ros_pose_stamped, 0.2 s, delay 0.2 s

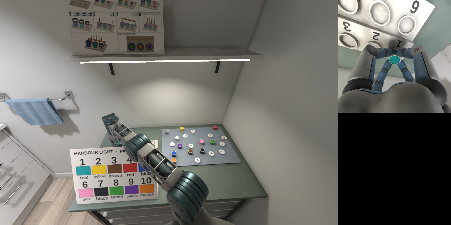R 624 518 864, 20 9 -98, 35 92 16, 27, tips 0 -23 157, 23 0 157, 0 24 157, -24 0 157. Base. Camera 27 161 1565, 81 -1 -59, -2 -100 0
pose: {position: {x: 0.6242, y: 0.5178, z: 0.8642}, orientation: {x: 0.184, y: 0.977, z: 0.064, w: 0.091}}
gripper: {position: 0.0274}
thumb: {thumb_x: 0.0000, thumb_y: -0.0227, thumb_z: 0.1571}
index: {index_x: 0.0228, index_y: 0.0000, index_z: 0.1571}
middle: {middle_x: 0.0000, middle_y: 0.0236, middle_z: 0.1572}
ring: {ring_x: -0.0236, ring_y: 0.0000, ring_z: 0.1572}
base: {forward: 0.0000, left: 0.0000, turn_left: 0.000}

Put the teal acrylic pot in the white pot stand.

pose: {position: {x: 0.6255, y: 0.5172, z: 0.8637}, orientation: {x: 0.184, y: 0.977, z: 0.064, w: 0.091}}
gripper: {position: 0.0441}
thumb: {thumb_x: 0.0000, thumb_y: -0.0341, thumb_z: 0.1572}
index: {index_x: 0.0342, index_y: 0.0000, index_z: 0.1573}
middle: {middle_x: 0.0000, middle_y: 0.0342, middle_z: 0.1576}
ring: {ring_x: -0.0350, ring_y: 0.0000, ring_z: 0.1573}
